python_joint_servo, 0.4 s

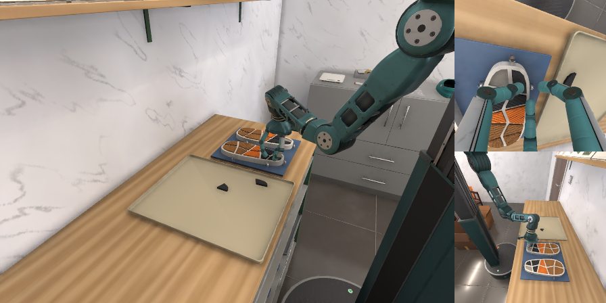R joints 51 21 86 -24 -101 -110, 331 -325 60, 15 23 -96, 60 75 27, 30, tips 0 -21 151, 21 12 153, -22 12 153. Torso joints 750. Base. Camera 416 602 622, 9 -85 -51, -99 -11 1
arm.servo_j([0.896, 0.365, 1.500, -0.426, -1.766, -1.913])
arm.gripper.move(0.030)
arm.move_thumb(0.000, -0.021, 0.151)
arm.move_index(0.021, 0.012, 0.153)
arm.move_middle(-0.022, 0.012, 0.153)
torso.move(0.750)
base.move(0.000, 0.000, 0.000)

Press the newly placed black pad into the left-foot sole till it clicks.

arm.servo_j([0.900, 0.366, 1.412, -0.419, -1.690, -1.883])
arm.gripper.move(0.034)
arm.move_thumb(0.000, -0.028, 0.154)
arm.move_index(0.022, 0.013, 0.153)
